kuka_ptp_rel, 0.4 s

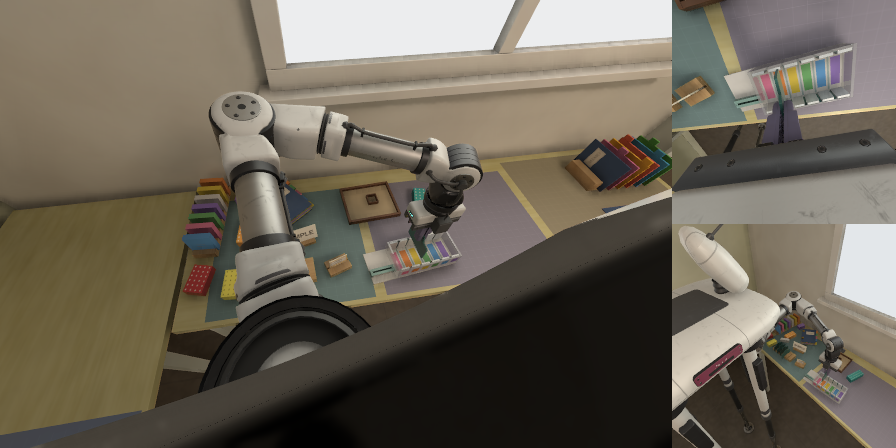R joints -4 101 96 123 -96 -79 -111, 460 -335 133, -1 1 -100, -11 -99 -1, 3. Torso joints 644. Base. Head -20 56. Camera 237 -25 658, 52 -19 -83, -35 -94 0

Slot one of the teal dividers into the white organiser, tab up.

PTP_REL {A1 12.36, A2 -1.63, A3 1.86, A4 -11.49, A5 -0.01, A6 0.13, A7 -1.32}
GRIP(3.3)
SET_torso({t1 -3.1})
